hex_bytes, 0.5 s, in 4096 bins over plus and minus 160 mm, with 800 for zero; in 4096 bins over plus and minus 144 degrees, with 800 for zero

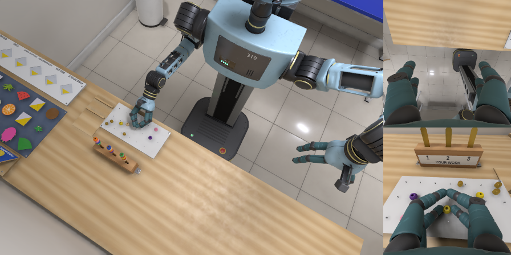R -185 1050 433, -38 54 -75, -89 0 45, 0, tips 19 -7 130, 19 6 130, -19 14 131, -19 -15 131. L 388 623 148, 0 100 0, -89 0 46, 112, tips 19 66 131, 19 -66 131, -19 -66 131, -19 66 131. Base. Camera 1078, 6 93 37, 100 -6 0

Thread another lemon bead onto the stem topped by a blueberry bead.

9C18027607FE802803FFF800800800800800800800800800800800800800800800800800800000800800800800800800800800800800800800800800800
